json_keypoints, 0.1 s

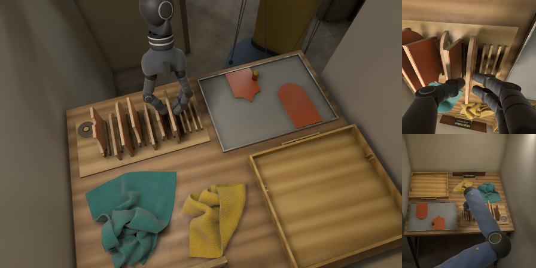R 913 -28 100, 34 20 -92, -73 67 -12, 15, tips 0 -20 177, 15 18 178, -15 18 178. Base. Camera 1184 265 711, -36 -25 -90, -52 85 -3
{"arm": {"points": [872.7, -51.6, 210.3, 926.1, -39.5, 102.2, 900.8, -16.1, 97.9], "thumb": [0.0, -19.5, 176.6], "index": [15.2, 17.7, 177.8], "middle": [-15.2, 17.6, 177.6]}, "base": [0.0, 0.0, 0.000]}

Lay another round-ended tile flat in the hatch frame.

{"arm": {"points": [871.8, -51.6, 204.0, 925.4, -39.5, 95.9, 899.9, -16.0, 91.6], "thumb": [0.0, -19.7, 176.0], "index": [15.2, 18.5, 177.7], "middle": [-15.2, 18.0, 177.7]}}
